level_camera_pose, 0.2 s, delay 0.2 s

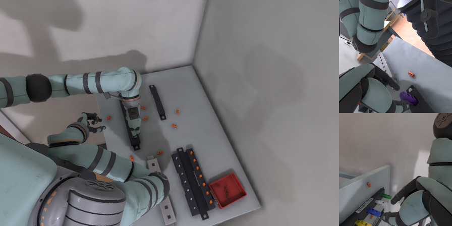R -175 734 399, 62 71 35, -49 0 87, 10, tips 12 23 105, 13 55 105, 6 36 62. L -64 791 405, 1 100 -2, -33 2 94, 14, tips 13 -20 105, 13 -58 106, 6 -37 55. Base. Camera 865, 7 85 53, 100 -9 0
R456684350562571535451500587010t500500500i500500500m500500500 L484698351501600498467502594014t500500500i500500500m500500500 B500500500

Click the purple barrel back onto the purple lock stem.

R456683350562570535451500587010 L480683353501600498467502594017t500502500i500497499m500500506
